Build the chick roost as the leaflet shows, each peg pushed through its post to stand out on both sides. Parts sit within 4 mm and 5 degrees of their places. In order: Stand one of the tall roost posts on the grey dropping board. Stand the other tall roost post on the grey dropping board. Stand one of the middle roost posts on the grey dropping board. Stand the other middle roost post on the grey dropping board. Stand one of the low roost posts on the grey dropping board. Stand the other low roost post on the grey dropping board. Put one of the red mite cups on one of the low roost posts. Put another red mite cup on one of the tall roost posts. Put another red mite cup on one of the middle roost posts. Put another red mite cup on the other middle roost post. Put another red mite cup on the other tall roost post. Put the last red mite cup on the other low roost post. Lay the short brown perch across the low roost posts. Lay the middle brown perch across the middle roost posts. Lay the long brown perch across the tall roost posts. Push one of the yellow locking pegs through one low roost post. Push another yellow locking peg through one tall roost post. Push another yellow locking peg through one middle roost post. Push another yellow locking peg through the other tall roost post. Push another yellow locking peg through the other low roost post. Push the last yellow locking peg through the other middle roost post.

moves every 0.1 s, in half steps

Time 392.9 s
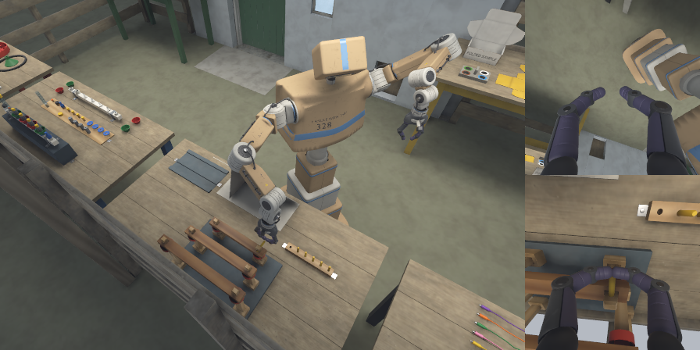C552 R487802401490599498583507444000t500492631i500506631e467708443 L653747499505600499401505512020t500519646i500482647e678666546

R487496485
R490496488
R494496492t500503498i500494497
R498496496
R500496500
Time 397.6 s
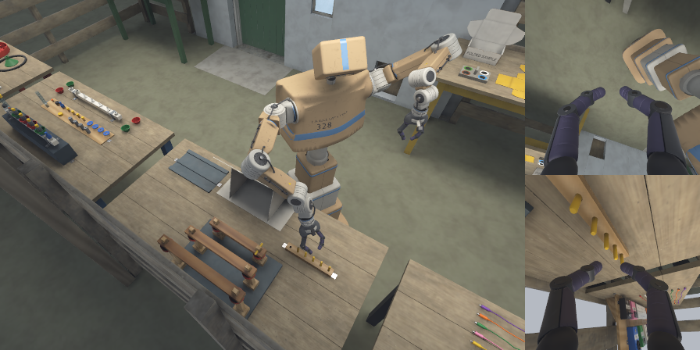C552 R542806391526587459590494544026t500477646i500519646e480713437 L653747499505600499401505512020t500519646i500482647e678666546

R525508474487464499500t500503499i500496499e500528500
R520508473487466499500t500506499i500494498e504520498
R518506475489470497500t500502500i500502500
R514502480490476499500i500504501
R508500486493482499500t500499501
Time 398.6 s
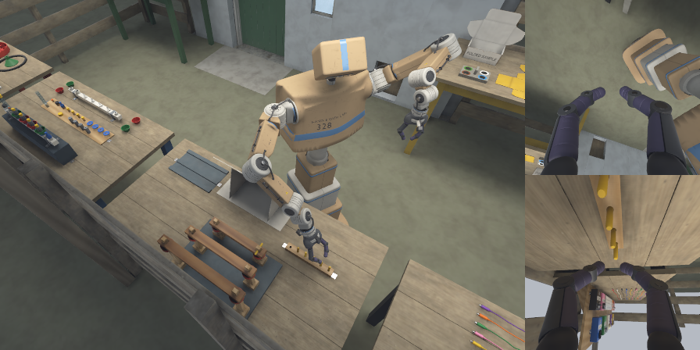C552 R548808382541582459571500571022t500480646i500519646e481718437 L653747499505600499401505512020t500519646i500482647e678666546

R500536506
R499542504e510540501
R497534503e506536503
R499526501
R500520503
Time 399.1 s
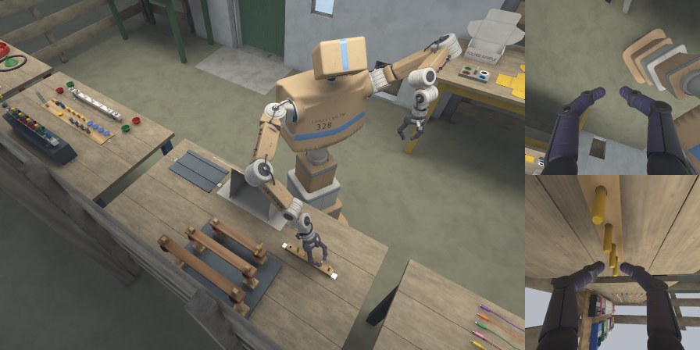C552 R548818382541582460571499571022t500480646i500519646e483725437 L653747499505600500401505512020t500519646i500482647e678666546

R500512503
R502506504
hold
hold
Rt500505500i500495500
hold
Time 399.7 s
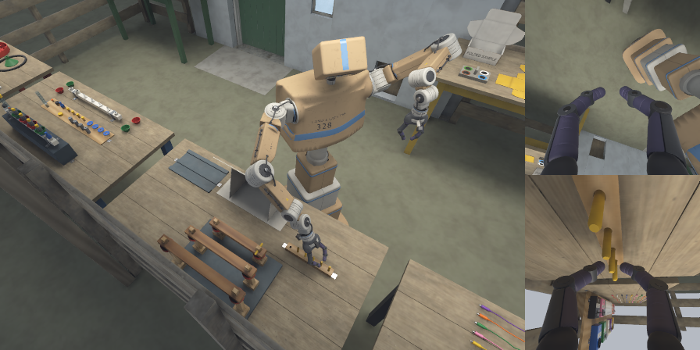C552 R548820383541582460571499571020t500481646i500518647e483727437 L653747499505600499401505512020t500519646i500482647e678666546

Rt500505500i500495500
Rt500505500i500495500
Rt500505500i500495500
Rt500505500i500495500
Rt500501499i500498499
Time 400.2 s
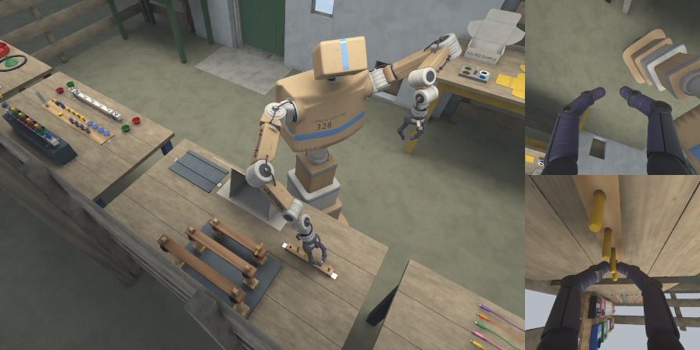C552 R548820382541582460571500570007t500488647i500512647e483727437 L653747499505600499401505512020t500519646i500482647e678666546

Rt500504498i500493497
Rt500507496i500489494
Ri500489495
Rt500508497
R500492503
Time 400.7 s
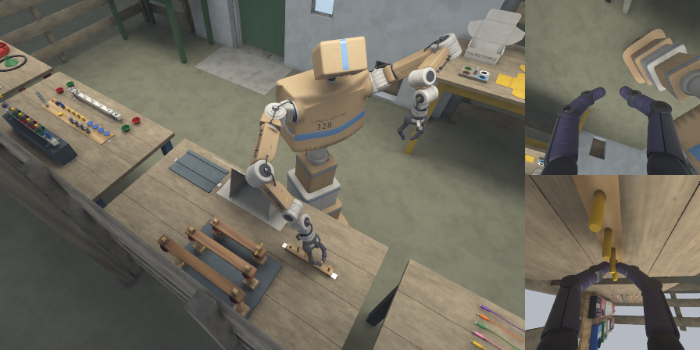C552 R548820382541582460571500570005t500489646i500511646e483727437 L653747499505600499401505512020t500519646i500482647e678666546

R500486503
R500478503
R500474503
R500466503
R499462501
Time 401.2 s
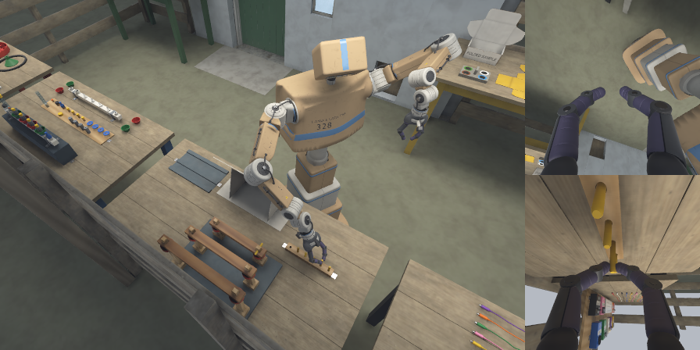C552 R548815382541582459571500570005t500489646i500511646e482724437 L653747499505600499401505512020t500519646i500482647e678666546

R500472503
hold
R500496503
hold
hold
hold
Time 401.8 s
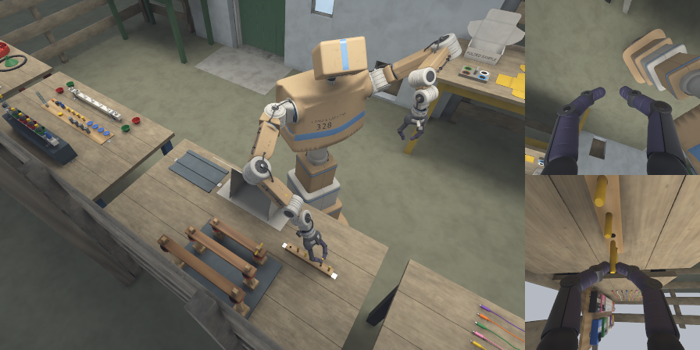C552 R548812382541582460571499570005t500489646i500511646e481722437 L653747499505600500401505512020t500519646i500482647e678666546

R489490497497494509500
R479482493496488516500
R470472485495484523500
R463470484492482528500
R460468481492478531500
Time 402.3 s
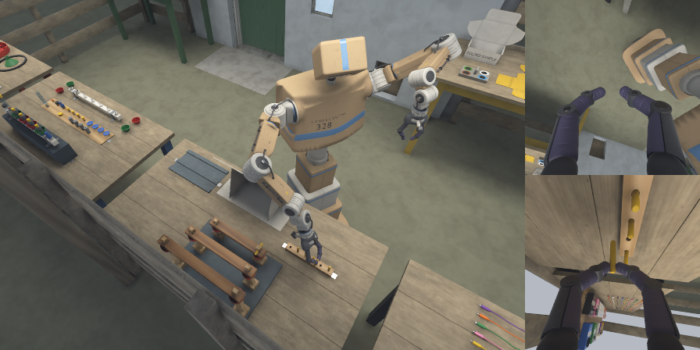C552 R541807379531586460560514578005t500489646i500511646e482717437 L653747499505600499401505512020t500519646i500482647e678666546

R460468484492478531500
R463468487492480531500e518478495
R464466491492478531500e514482497
R466466492494478533500e511484500
R466466495494478533500
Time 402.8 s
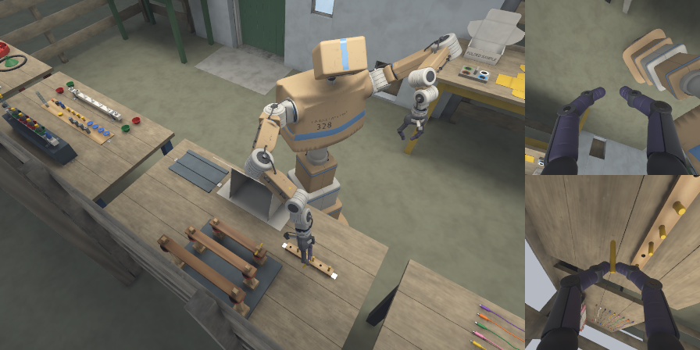C552 R531800376514590460537533587005t500489646i500511646e483711436 L653747499505600500401505512020t500519646i500482647e678666546

R467466497492478531500
R467466499492478531500
R466468501492478531500e510488498
R468468502494478530500
R466466501494478530500
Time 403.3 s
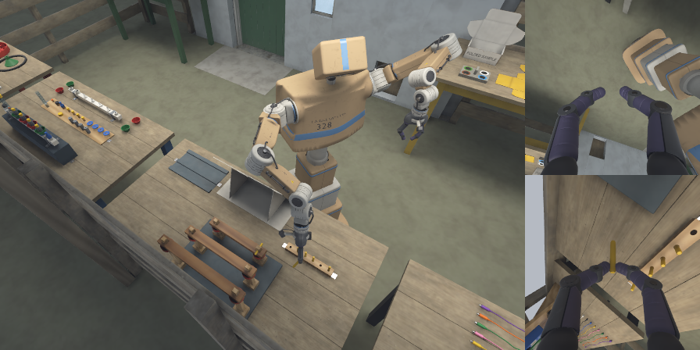C552 R522792375499589455508545589005t500489646i500511646e484705437 L653747499505600499401505512020t500519646i500482647e678666546

R465466500492480531500
R463466501492478531500
R462466500492478531500e494494503
R457466495491478530500e492494503
R455468493491480530500
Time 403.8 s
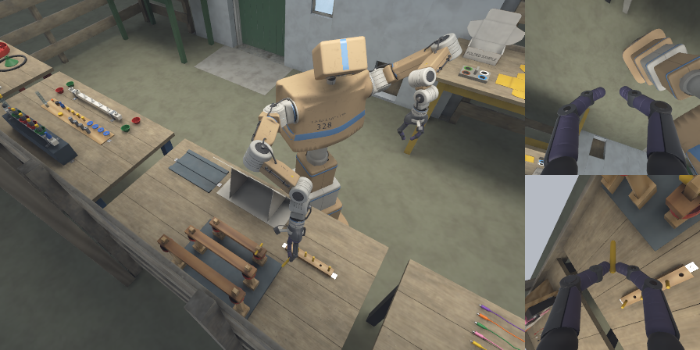C552 R511783374485584448478549585005t500489646i500511646e483701438 L653747499504600500401505512020t500519646i500482647e678666546

R452464487491478530500
R449464484491478530500e483500503
R443466482491478530500e475502506
R441466477490480531500e478502506
R436464472490480531500e469506509
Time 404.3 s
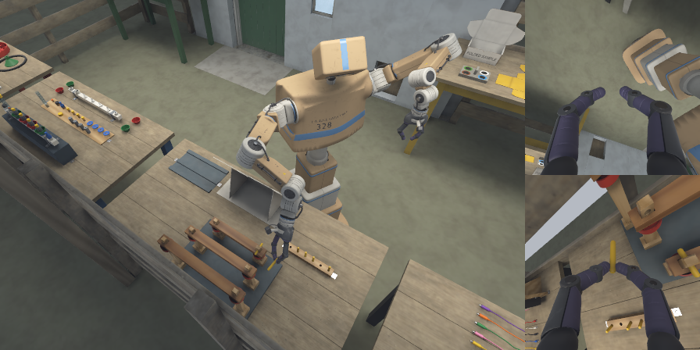C552 R497775368474574438450545574005t500489646i500511646e477699440 L653747499505600499401505512020t500519646i500482647e678666546

R434464471490480531500e465510511
R430464466490480531500e457520514
R428464462487480531500
R424464461487480531500e451522520
R427468461488480530500
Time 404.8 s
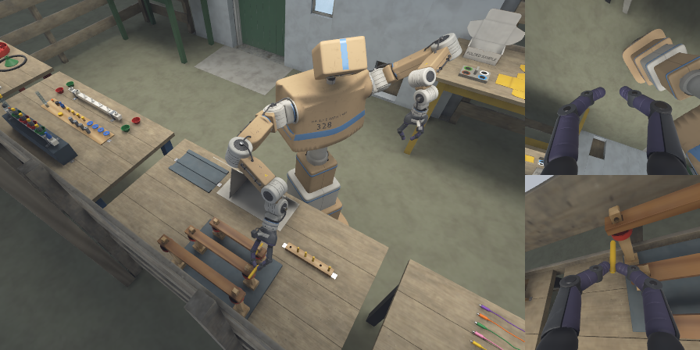C552 R478766358468560426427534560005t500489646i500511646e465703444 L653747499504600500401504512020t500519646i500482647e678666546

R443486468492486523500
R464504474493492513500e486520506
R484514485497496506500e496522502
R494512494
R500504500
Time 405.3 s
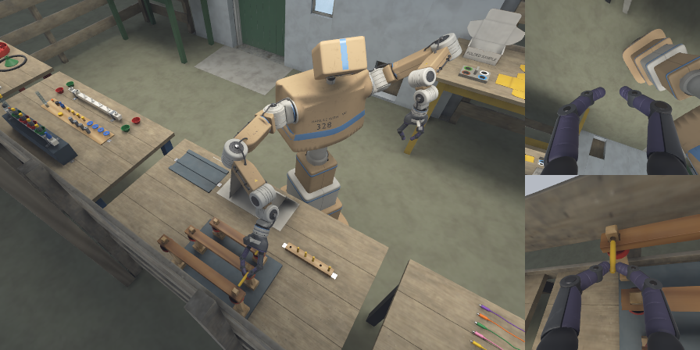C552 R471768352467555423422529555005t500489646i500511646e460708447 L653747499505600500401505512020t500519646i500482647e678666546

hold
hold
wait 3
R504496504
hold
hold
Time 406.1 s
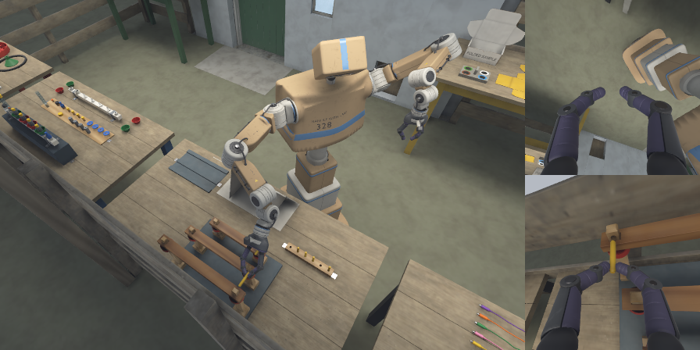C552 R472768352467555423421529555005t500489646i500511646e461708446 L653747499505600500401505512020t500519646i500482647e678666546

hold
R500498503
R499498499499500499500
R497500497
R496498496
R496498496
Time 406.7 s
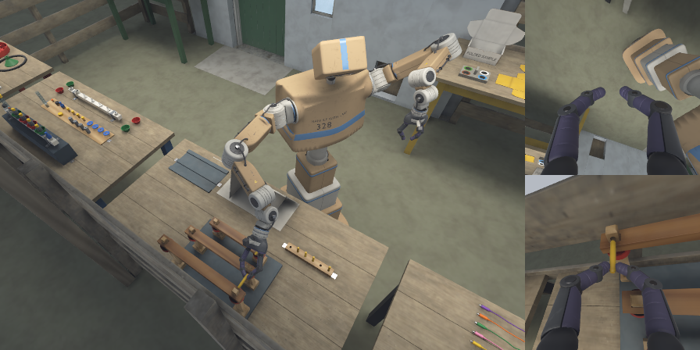C552 R471769351467555423422530554005t500489646i500511646e461708446 L653747499505600499401505512020t500519646i500482647e678666546

R496496496
R496496496
R496496496
R497496497
R497496497
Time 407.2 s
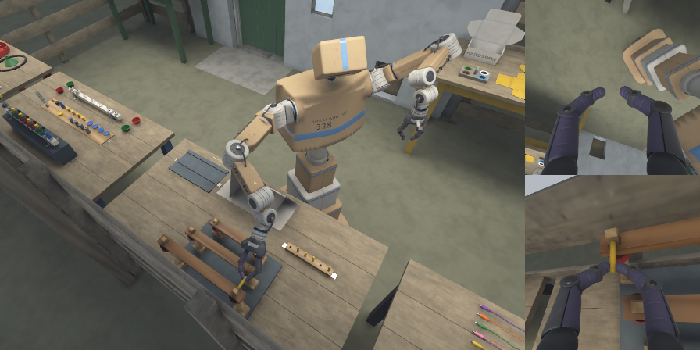C552 R469769349467555423422530554005t500489646i500511646e461708446 L653747499505600499401505512020t500519646i500482647e678666546

R496496499
R496496499
R497496497
R497496497
R496496496
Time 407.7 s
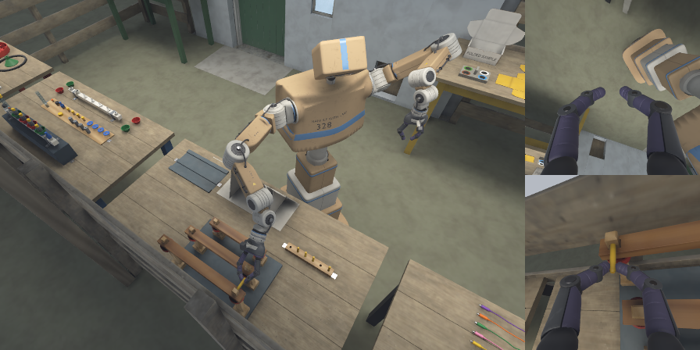C552 R468769348467555423422530554005t500489646i500511646e462709446 L653747499505600499401505512020t500519646i500482647e678666546

R496496496
R496496496i500491497
R494496494
R494496494
R496496493
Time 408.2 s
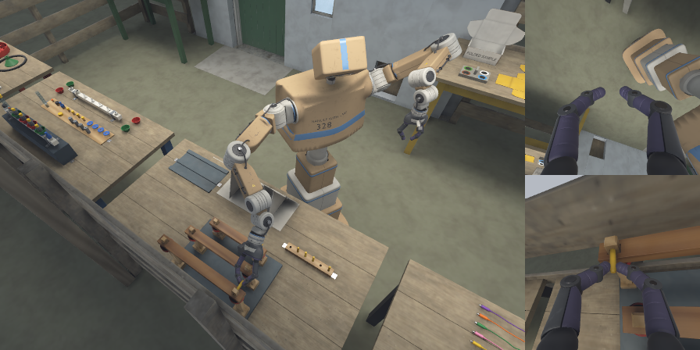C552 R467769345467555423422530554005t500490646i500512646e463709445 L653747499505600499401505512020t500519646i500482647e678666546

R496496496
hold
hold
hold
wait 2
Rt500504498i500494498
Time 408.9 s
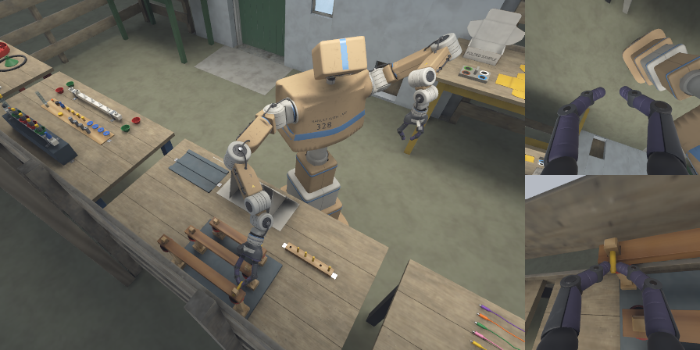C552 R466769344468555423422530554005t500490646i500512646e463709445 L653747499505600499401505512020t500519646i500482647e678666546

Rt500501500i500499500
Rt500498500i500502500
Rt500496500i500504500
Rt500496500i500504500
Rt500496500i500503500
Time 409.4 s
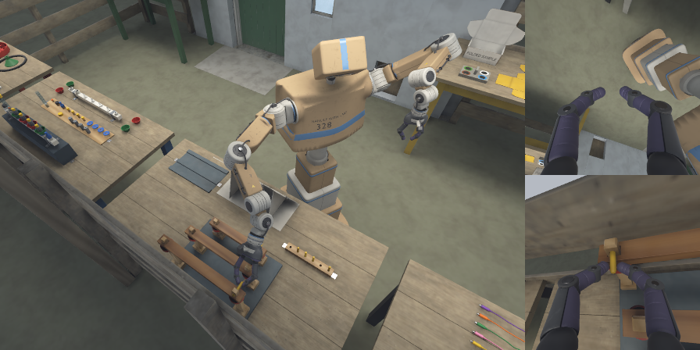C552 R466769344467555423422530554013t500486646i500515647e463709445 L653747499505600500401505512020t500519646i500482647e678666546

hold
hold
R505494510t500499500
R513494521
R519494529
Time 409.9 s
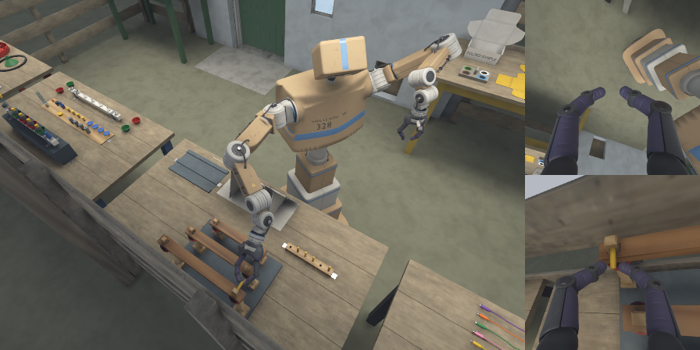C552 R468769347468555423422530554017t500483646i500517647e462709445 L653747499505600500401505512020t500519646i500482647e678666546

R521496533
R516496526
R509496517
hold
R500496503
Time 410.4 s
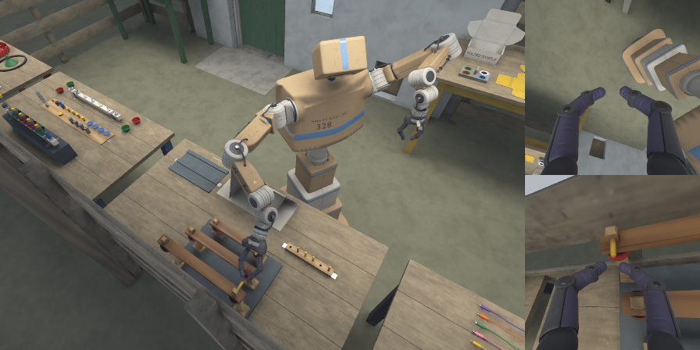C552 R470769351467555423422530554017t500483646i500517647e460708446 L653747499505600500401505512020t500519646i500482647e678666546

Rt500505500i500494500
hold
Rt500505500i500494500
Rt500505500i500494500
Rt500505500i500494500
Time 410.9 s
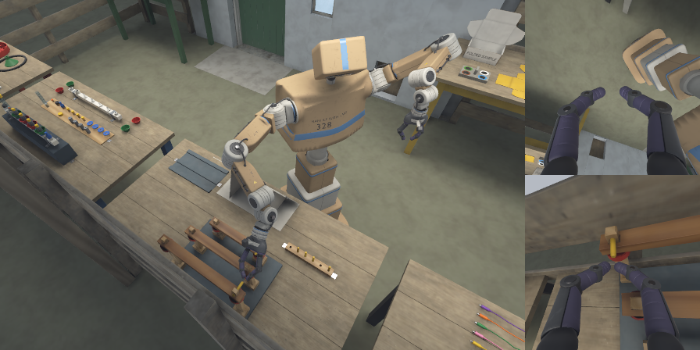C552 R470769350467555423422530554003t500490646i500509647e461708446 L653747499505600500401505512020t500519646i500482647e678666546

Rt500505500i500494500
R499496499t500501500i500498499
R491496489t500504498i500493497
R487496482t500508496i500488494
R485496481t500509496i500487494
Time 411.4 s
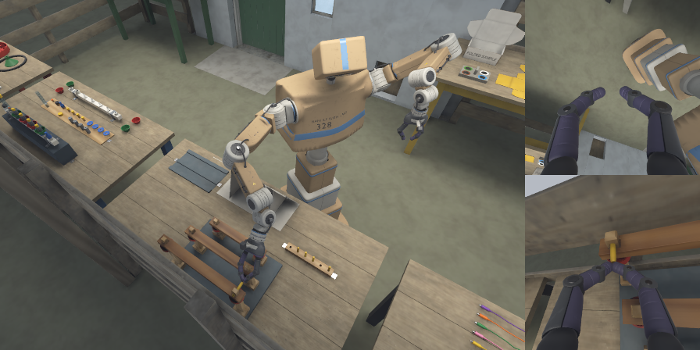C552 R468769347467555423422530554000t500493645i500505646e461709446 L653747499505600499401505512020t500519646i500482647e678666546

R488496486t500503499i500494498
R494496492t500503499
R497496497i500495498
Rt500503499
hold
Ri500495498
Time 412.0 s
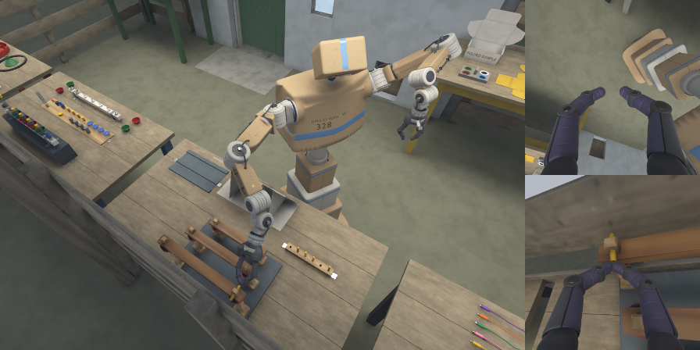C552 R466769345467555423422530554000t500493646i500506647e463709445 L653747499505600499401505512020t500519646i500482647e678666546

hold
R504492507t500501499i500497498
R509486517t500495499i500504499
R519478526501502496500t500489500i500512500
R529476536505504491500t500488500i500514500
R541482536512506484500i500511501
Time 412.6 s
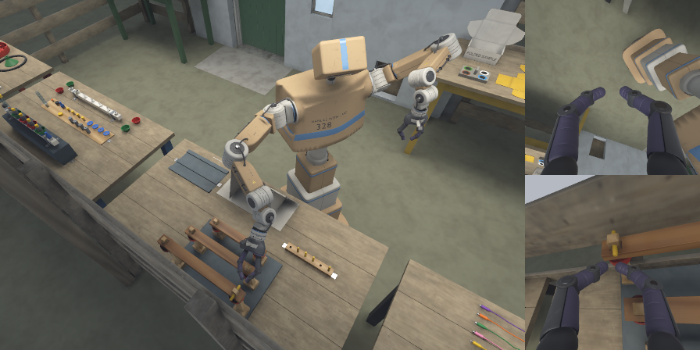C552 R470766349468557424423532556014t500483646i500514646e461707446 L653747499505600500401505512020t500519646i500482647e678666546

R552496533519508477500
R557508527522510471500t500499500i500502500
R560514524523510470500t500501500i500500499
R560516527525510468500i500499500
R560514530525510468500
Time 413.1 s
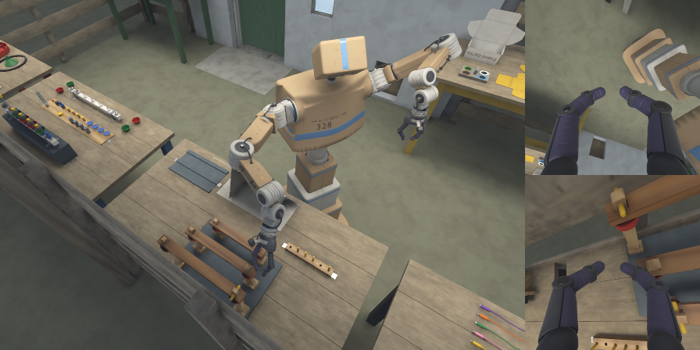C552 R484769356479576438437538567022t500480646i500519646e468705443 L653747499505600500401505512020t500519646i500482647e678666546

R560514530525510468500
R560516530525510471500
R560520530525510471500
R560522532525510468500
R559522534525508468500
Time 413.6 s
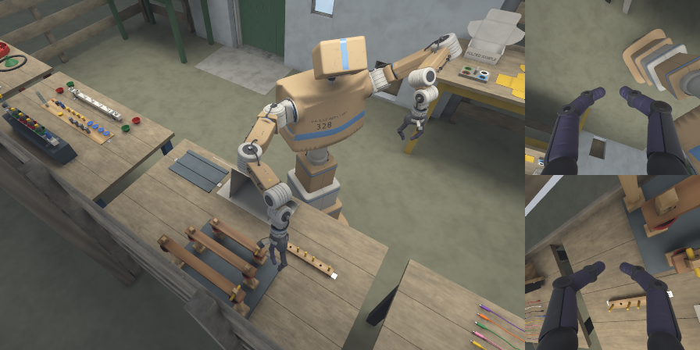C552 R500775363497590457454537581021t500481646i500519647e475706439 L653747499505600499401505512020t500519646i500482647e678666546

R558522535523508470500
R555522533522510471500
R550524531522510474500
R543520530519506477500
R533516526515504481500
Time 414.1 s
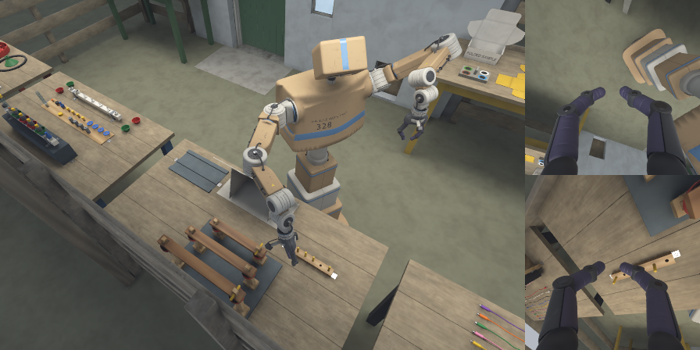C552 R514782371517595474469530590021t500481646i500519647e480709437 L653747499505600499401505512020t500519646i500482647e678666546

R523510519510504487500
hold
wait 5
R499498504
hold
hold
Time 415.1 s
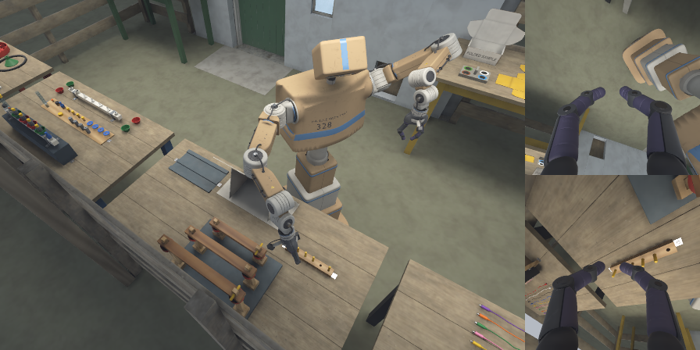C552 R517784373522595478472528592021t500481646i500519647e480711437 L653747499505600499401505512020t500519646i500482647e678666546

hold
B502502495
B508508481
R502496504 B516514463
B522519452
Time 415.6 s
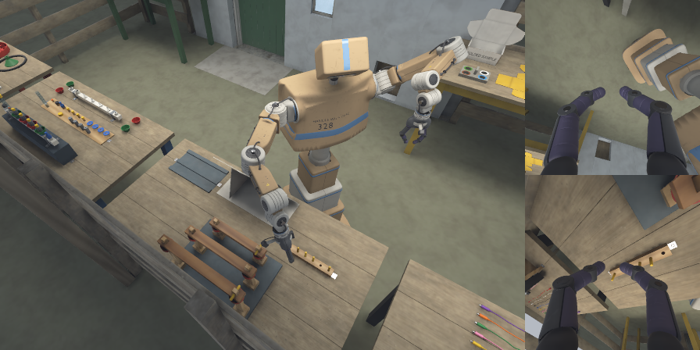C552 R510784374521595477479528594021t500481646i500519647e479711440 L655747491505600499402505519020t500519646i500482647e682666538

B520518455
B514513468
hold
hold
hold
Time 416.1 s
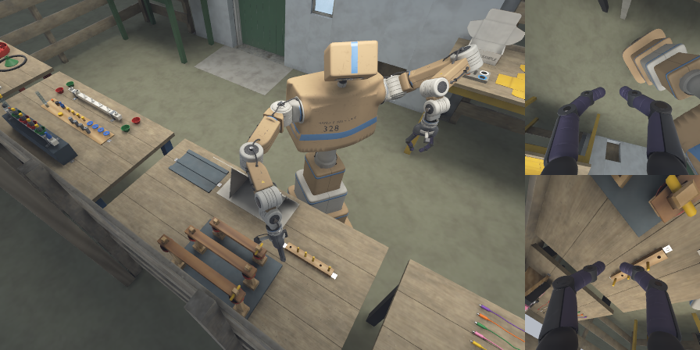C552 R504784376519595475486528595021t500481646i500519647e476711445 L657747482504600499404505527020t500519646i500482647e688666525

hold
hold
hold
hold
hold
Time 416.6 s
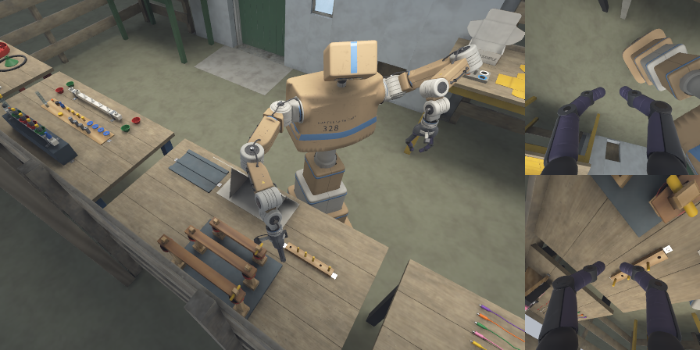C552 R504784376519595475486528595021t500481646i500519647e477711445 L657747481504600499404505526020t500519646i500482647e688666524

hold
hold
R516510512504502493500
R533526523509506484500
R548542534516508477500
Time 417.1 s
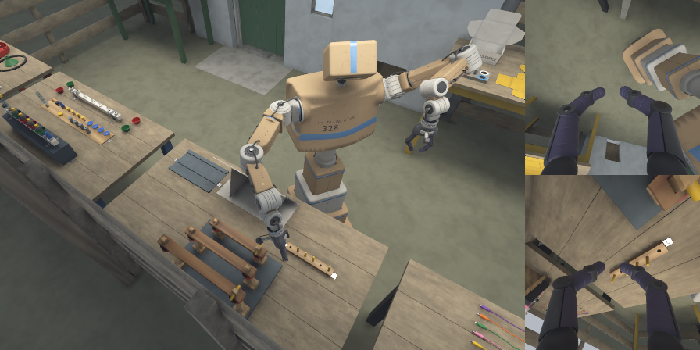C552 R509788378525594479490524597021t500481646i500519647e477713445 L657747481504600499404505527020t500519646i500482647e688666524

R556552542518510473500
R562556545520512470500
R561556546520512467500
R563556546520512467500
R559554545519510468500
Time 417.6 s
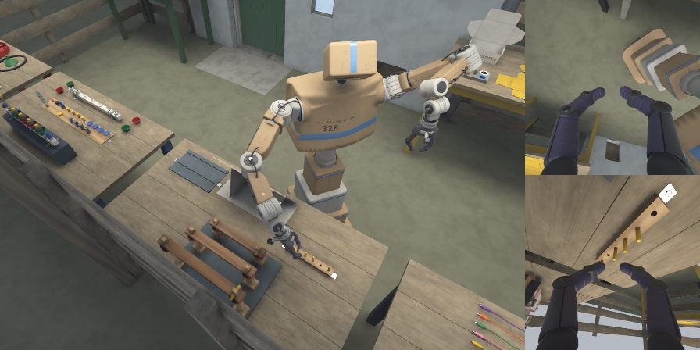C552 R525803389548587491505507600021t500481646i500519647e476725446 L657747481504600499404505527020t500519646i500482647e688666524

R546542536515508476500
R533530526511506483500
R519512515505504491500
hold
hold
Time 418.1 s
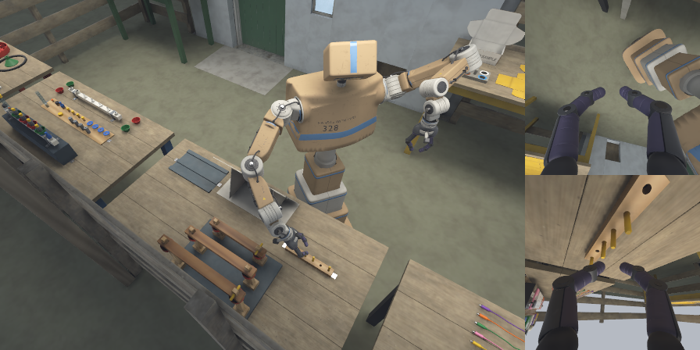C552 R531808393557582495509500600021t500481646i500519647e476732447 L657747481504600499404505527020t500519646i500482647e688666524

hold
R502516504
R502536504
R502542504
R500534503499500499500
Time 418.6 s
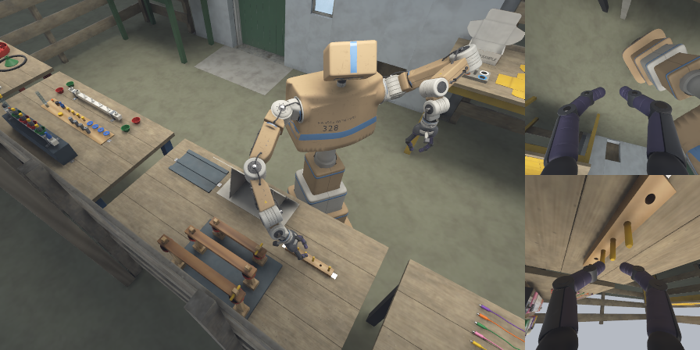C552 R531815393557582495509500600021t500481646i500519647e479735447 L657747481504600499404505527020t500519646i500482647e688666524

R502524504
R499520504
R500512506
R500506503
hold
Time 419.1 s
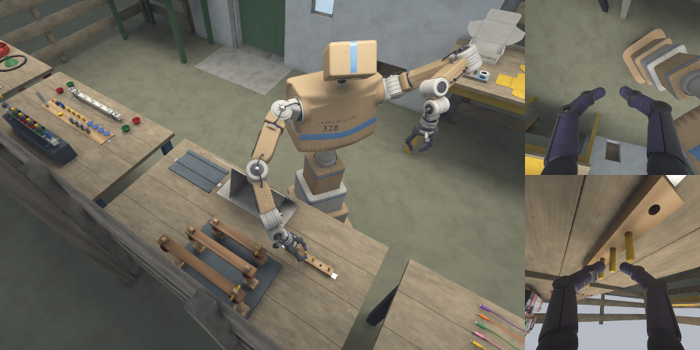C552 R531820393558582495508500600021t500481646i500519647e481737447 L657747481504600499404505527020t500519646i500482647e688666524

hold
hold
Rt500504500i500495500
hold
R502496504t500504500i500495500
Rt500504501i500495500
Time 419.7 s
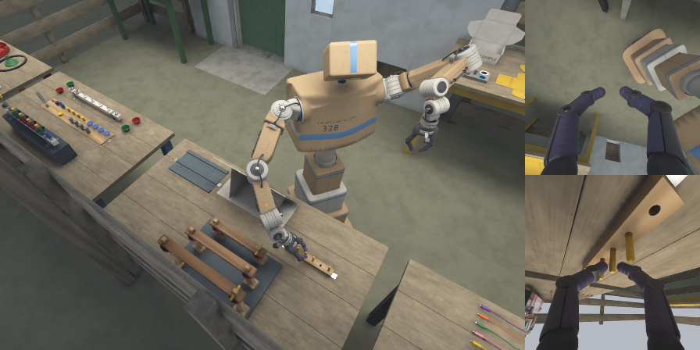C552 R531820393557582495509500600012t500485646i500514647e481737447 L657747481504600499404505527020t500519646i500482647e688666524

Rt500504501i500495500
Rt500505500i500494500
Rt500502499i500499499
Rt500504498i500494497
Rt500507497i500489495
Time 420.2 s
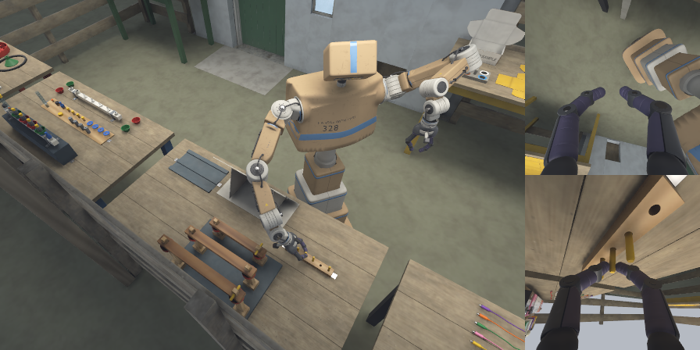C552 R531820393557582495509500600006t500488646i500511647e481737447 L657747481504600499404505527020t500519646i500482647e688666524

Rt500508497i500488495
R502494504
R502488504
R500480503
R500476503
